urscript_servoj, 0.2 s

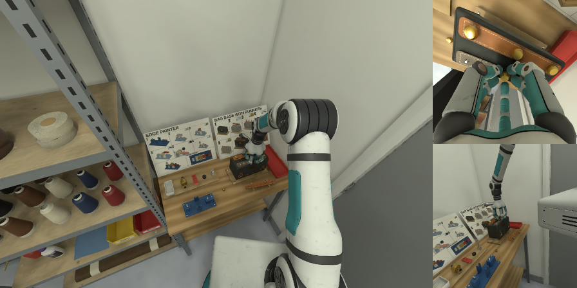R joints -6 45 94 0 41 97, 630 60 167, 0 0 -100, -2 -100 0, 25, tips 0 -20 147, 19 -7 147, 12 16 146, -12 17 147, -20 -6 147. Torso joints 829. Base. Camera 21 197 953, 66 8 -75, 12 -99 0
servoj([-0.1043, 0.7819, 1.6413, -0.0032, 0.7198, 1.6932])
rq_move(215)
set_thumb([0.000, -0.020, 0.147])
set_index([0.019, -0.007, 0.147])
set_middle([0.012, 0.016, 0.146])
set_ring([-0.012, 0.017, 0.147])
set_little([-0.020, -0.006, 0.147])
set_torso([0.829])
set_base([0.000, 0.000, 0.0000])

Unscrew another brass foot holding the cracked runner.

servoj([-0.1042, 0.7799, 1.6449, -0.0032, 0.7154, 2.1326])
rq_move(216)
set_base([0.000, 0.000, -0.0001])
